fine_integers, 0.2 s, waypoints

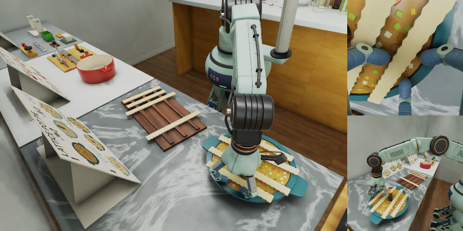R 535 420 54, 0 -1 -100, 99 12 0, 43, tips 0 -30 133, 25 15 133, -26 15 133. Base. Camera 872 581 597, -49 -59 -64, -73 68 -7
53453,41989,5382,20804,23483,-90,4337,0,-3009,13281,2545,1466,13273,-2568,1469,13267,0,0,0

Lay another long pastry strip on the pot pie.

53464,42002,5414,20803,23481,-79,4502,0,-3079,13260,2598,1549,13241,-2621,1553,13235,-25,-23,0
